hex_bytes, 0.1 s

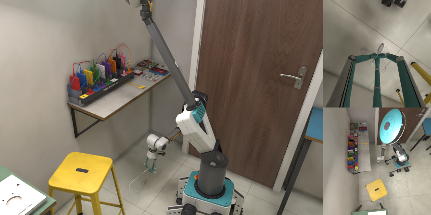R -17 1498 1535, -2 100 1, -48 0 -88, 0, tips 0 -6 201, 4 4 201, -4 3 201. Base. Camera 1737, 2 52 85, 100 -4 0

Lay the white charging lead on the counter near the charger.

8748007348037EE858FB7800800800800800800800800800800800800
